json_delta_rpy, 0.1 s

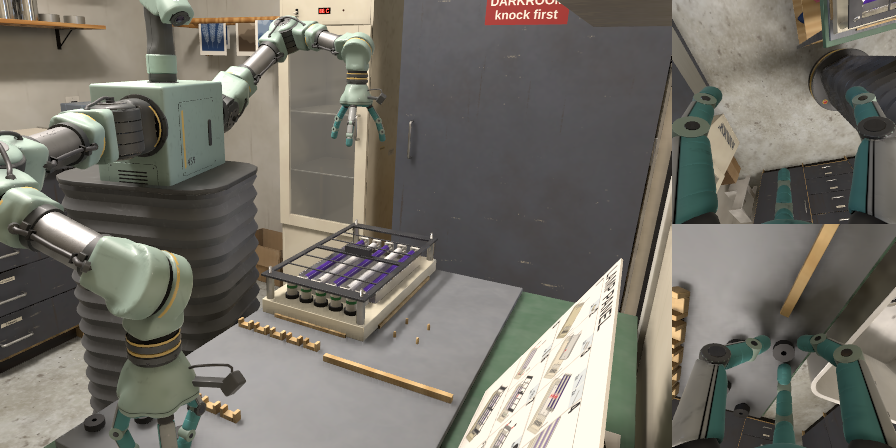R 366 -629 882, -1 0 -100, -32 -95 0, 36, tips 0 -26 146, 22 13 147, -22 13 147. L 393 376 1141, 0 0 -100, 0 -100 0, 142, tips 0 82 147, 71 -41 147, -71 -41 147. Base. Camera 685 -1093 1359, -22 93 -30, 97 23 2

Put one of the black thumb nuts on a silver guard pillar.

{"right": {"grip": 0.26}}
